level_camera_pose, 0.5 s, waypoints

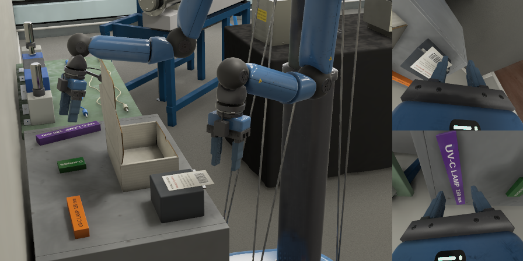R -417 727 1763, -23 96 -15, 54 0 -84, 62. L 60 681 1327, -8 99 -12, 84 0 -54, 45. Base. Camera 1701, -1 41 91, 100 2 0
R396682691477596485554500416062 L515670582492599488584500446045 B500500500

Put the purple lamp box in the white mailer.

R394694690477596485553500415030
